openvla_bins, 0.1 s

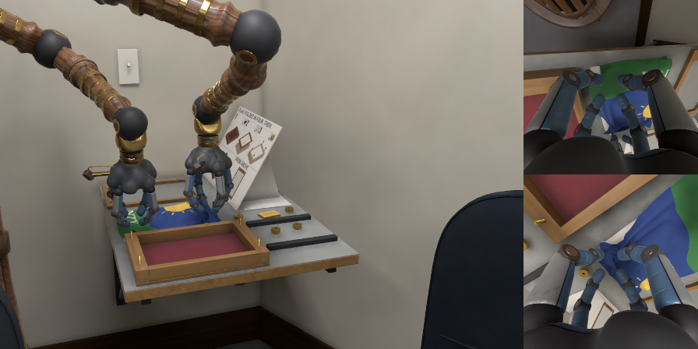R -153 89 1529, -1 96 29, -58 -24 78, 40, tips 0 -30 179, 30 0 179, 0 30 179, -30 0 179. L -352 113 1435, -10 85 52, -90 -30 32, 40, tips 0 30 179, 30 0 179, 0 -30 179, -30 0 179. Base. Camera 587, 1 -96 -29

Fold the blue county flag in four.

129 123 122 128 125 127 53 128 128 128 128 128 128 128 128 128 128 128 128 126 121 128 127 130 129 52 128 128 128 128 128 128 128 128 128 128 128 128 128 128 128
